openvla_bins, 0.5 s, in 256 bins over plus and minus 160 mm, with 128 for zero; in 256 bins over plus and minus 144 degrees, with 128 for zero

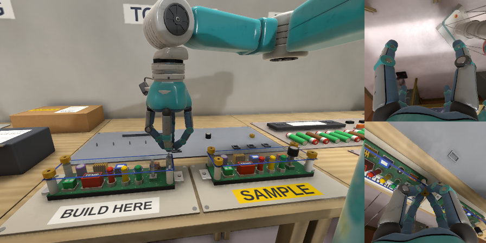R -25 46 315, -1 95 30, 100 2 -3, 11, tips 0 -12 122, 12 0 122, 0 12 121, -12 0 122. L -446 -23 -232, 0 96 29, 70 -21 68, 126, tips 0 73 123, 73 0 123, 0 -73 123, -73 0 123. Base. Head -46 17. Camera 1058, 0 -96 -29

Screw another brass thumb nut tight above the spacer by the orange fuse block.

126 131 127 128 128 128 0 128 128 128 128 128 128 128 128 128 128 128 128 128 128 128 128 128 128 255 128 128 128 128 128 128 128 128 128 128 128 128 128 128 128 128 128
